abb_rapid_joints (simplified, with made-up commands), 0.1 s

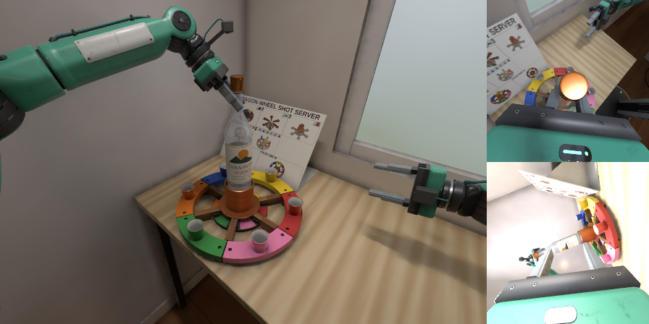R joints 94 57 -102 97 1 29 5, 673 -160 1010, 34 93 -15, -21 -8 -97, 62. L joints 122 44 -104 78 138 -74 134, 674 203 1172, 14 -63 -76, -98 -21 0, 28. Torso joints 530. Base. Head 17 32. Camera 143 27 1343, 81 25 -53, 29 -96 0
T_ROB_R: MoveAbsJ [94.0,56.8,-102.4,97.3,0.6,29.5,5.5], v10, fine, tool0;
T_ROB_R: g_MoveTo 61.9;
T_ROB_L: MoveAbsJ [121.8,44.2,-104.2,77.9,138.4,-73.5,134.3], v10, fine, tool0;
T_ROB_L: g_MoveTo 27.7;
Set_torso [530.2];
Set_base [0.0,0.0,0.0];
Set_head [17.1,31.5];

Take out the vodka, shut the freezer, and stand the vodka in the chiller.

T_ROB_R: MoveAbsJ [94.0,56.8,-102.4,97.3,0.6,29.4,5.4], v10, fine, tool0;
T_ROB_L: MoveAbsJ [122.0,44.3,-104.1,77.8,138.6,-73.7,134.3], v40, fine, tool0;
T_ROB_L: g_MoveTo 0.1;
Set_base [0.1,0.0,0.0];
